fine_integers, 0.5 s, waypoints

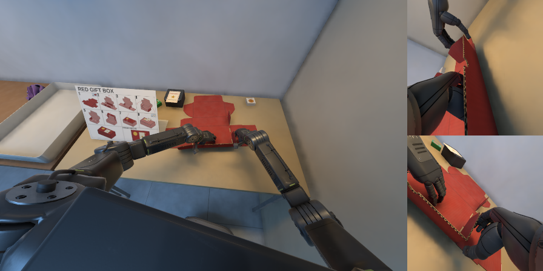R 577 -40 843, 9 4 -100, 91 41 10, 40, tips 13 13 104, 18 66 105, 3 65 105, -10 65 102, -23 68 92. L 540 127 793, 17 13 -98, -60 80 0, 81, tips 13 11 103, 18 -89 104, 3 -90 105, -11 -90 102, -24 -88 86. Base. Head 16 54. Camera 118 21 1473, 56 16 -81, 28 -96 0
57659,-3951,84275,16804,25929,1301,3969,1261,1336,10445,1786,6605,10528,294,6525,10513,-1034,6543,10246,-2347,6767,9202,54050,12726,79309,-9233,27816,1087,8060,1274,1051,10325,1784,-8855,10411,316,-8955,10518,-1056,-8995,10217,-2366,-8791,8572,0,0,0,2828,9456

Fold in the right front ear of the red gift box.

56918,-2330,84335,16801,25949,1282,3331,1261,1736,10445,1778,6152,10528,294,6125,10513,-1034,6093,10246,-2347,6467,9202,53589,12963,77540,-9113,28186,2064,7212,1308,1003,10328,1714,-7573,10706,1377,-8633,10652,-1053,-9009,10211,-2367,-8791,8572,-3,9,6,2824,9455
